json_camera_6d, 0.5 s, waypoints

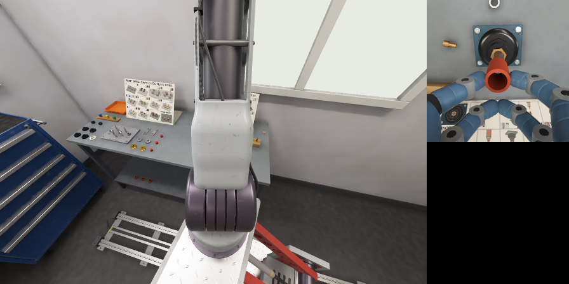R 21 -111 762, 0 68 73, -97 -17 17, 21, tips 19 -19 146, 18 19 146, -18 5 146, -18 -6 146. Base. Camera 1518, 0 -69 -72
{"arm": {"position": [0.021, -0.111, 0.762], "rotation": [-0.241, 0.708, -0.664, -0.970, -0.175, 0.166], "gripper": 0.021, "thumb": [0.019, -0.019, 0.146], "index": [0.018, 0.019, 0.146], "middle": [-0.018, 0.005, 0.146], "ring": [-0.018, -0.006, 0.146]}, "base": [0.000, 0.000, 0.000]}

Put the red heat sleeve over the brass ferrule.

{"arm": {"position": [0.021, -0.108, 0.764], "rotation": [-0.241, 0.708, -0.664, -0.970, -0.175, 0.166], "gripper": 0.007, "thumb": [0.019, -0.010, 0.142], "index": [0.018, 0.006, 0.141], "middle": [-0.018, -0.010, 0.139], "ring": [-0.018, 0.009, 0.139]}, "base": [0.000, 0.000, 0.000]}
